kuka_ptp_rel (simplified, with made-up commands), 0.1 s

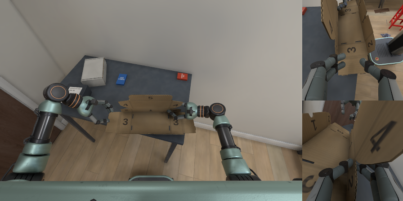R joints 4 12 85 84 -77 -36, 492 -100 828, 24 92 -30, 80 -1 60, 0, tips 0 -6 144, 12 13 145, -12 4 144. L joints 5 29 109 69 -100 10, 433 211 876, 3 -62 -79, -98 14 -14, 33, tips 0 26 146, 12 -25 146, -12 -25 146. Torso joints 694. Base. Head 0 55. Camera 124 1 1445, 57 0 -82, 0 -100 0

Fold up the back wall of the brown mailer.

R: PTP_REL {A1 -0.82, A2 0.00, A3 0.16, A4 0.61, A5 0.74, A6 -2.33}
L: PTP_REL {A1 0.03, A2 -0.01, A3 -0.05, A4 -0.01, A5 -0.01, A6 -0.02}
L: GRIP(33.6)
